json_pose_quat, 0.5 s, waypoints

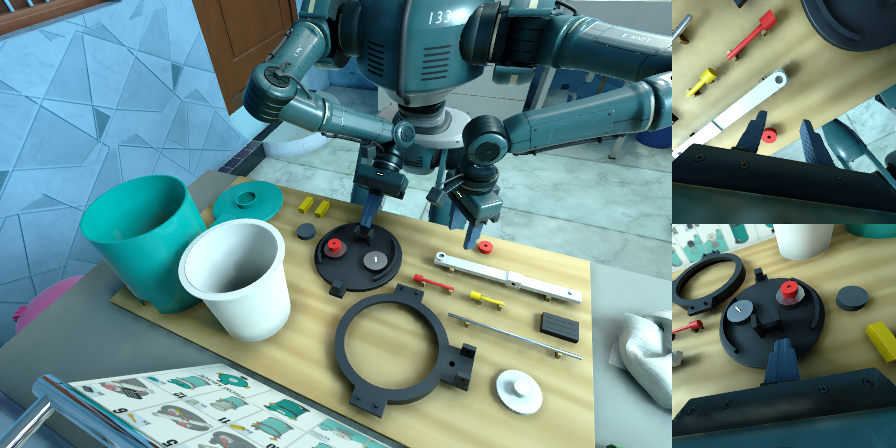R 353 -7 35, 79 -8 -61, -10 -100 0, 0. L 350 195 66, 1 -1 -100, -76 -65 0, 47. Base. Camera 874 213 583, -62 -36 -70, -42 90 -9
{"right": {"position": [0.353, -0.007, 0.035], "rotation": [0.021, 0.895, -0.045, 0.442], "gripper": 0.000}, "left": {"position": [0.350, 0.195, 0.066], "rotation": [0.001, 0.908, -0.418, 0.004], "gripper": 0.047}, "base": [0.000, 0.000, 0.000]}

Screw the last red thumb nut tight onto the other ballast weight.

{"right": {"position": [0.353, -0.008, 0.030], "rotation": [0.023, 0.899, -0.044, 0.436]}, "left": {"position": [0.328, 0.244, 0.050], "rotation": [-0.001, 0.964, -0.265, 0.003]}}
